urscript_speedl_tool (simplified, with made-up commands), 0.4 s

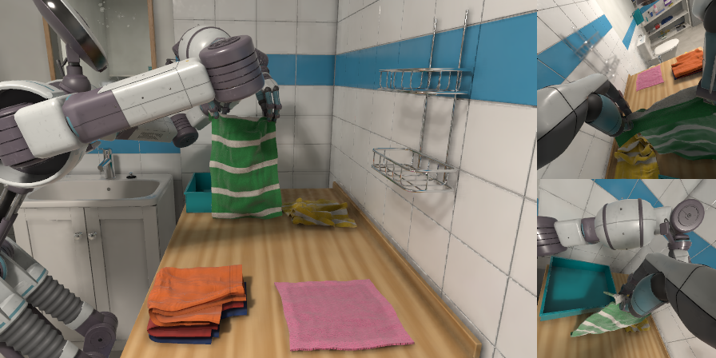R -177 125 1370, 12 99 11, 51 -16 85, 1, tips 21 42 154, 33 62 155, 6 66 156. L 4 144 1391, 10 99 -10, -47 14 87, 3, tips 21 -46 154, 29 -72 153, 6 -66 156. Base. Camera 543, 0 26 96, 100 -1 0

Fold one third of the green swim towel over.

right: speedl(in_tool([-0.044, -0.071, 0.076, 0.05, 0.03, 0.00]), a=5)
right: rq_move(255)
right: set_thumb([0.000, 0.000, 0.000])
right: set_index([0.000, 0.000, 0.000])
right: set_middle([0.000, 0.000, 0.000])
left: speedl(in_tool([0.030, -0.057, 0.091, -0.03, 0.04, -0.01]), a=5)
left: rq_move(255)
left: set_thumb([0.000, 0.000, 0.000])
left: set_index([0.000, 0.000, 0.000])
left: set_middle([0.000, 0.000, 0.000])
set_base([0.000, 0.000, 0.000])
